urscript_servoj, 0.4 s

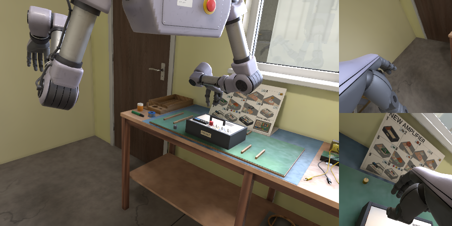R joints -16 25 103 -12 -91 98, 304 -507 160, -1 0 -100, -3 -100 0, 30, tips 15 24 124, 22 69 125, 5 69 125, -11 40 66, -27 38 59. L joints 3 19 133 15 -97 13, 440 320 353, 0 0 -100, -100 0 0, 96, tips 15 12 123, 26 -105 124, 5 -106 125, -16 -106 122, -40 -102 103. Torso joints 656. Base. Camera -635 444 536, 77 -54 -32, -55 -83 7
servoj([-0.2871, 0.4409, 1.8011, -0.2167, -1.5920, 1.7107]) # right
rq_move(174) # right
set_thumb([0.015, 0.024, 0.124]) # right
set_index([0.022, 0.069, 0.125]) # right
set_middle([0.005, 0.069, 0.125]) # right
set_ring([-0.011, 0.040, 0.066]) # right
set_little([-0.027, 0.038, 0.059]) # right
servoj([0.0474, 0.3279, 2.3140, 0.2704, -1.6879, 0.2217]) # left
rq_move(0) # left
set_thumb([0.015, 0.012, 0.123]) # left
set_index([0.026, -0.105, 0.124]) # left
set_middle([0.005, -0.106, 0.125]) # left
set_ring([-0.016, -0.106, 0.122]) # left
set_little([-0.040, -0.102, 0.103]) # left
set_torso([0.656])
set_base([0.000, 0.000, 0.0000])

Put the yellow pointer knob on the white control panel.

servoj([-0.0224, 0.4936, 1.4148, -0.1585, -1.3794, 1.5827]) # right
rq_move(173) # right
set_thumb([0.015, 0.023, 0.124]) # right
set_index([0.023, 0.070, 0.125]) # right
set_little([-0.028, 0.038, 0.059]) # right
servoj([0.0472, 0.3294, 2.3140, 0.2715, -1.6881, 0.2226]) # left
set_base([0.000, 0.000, -0.0001])
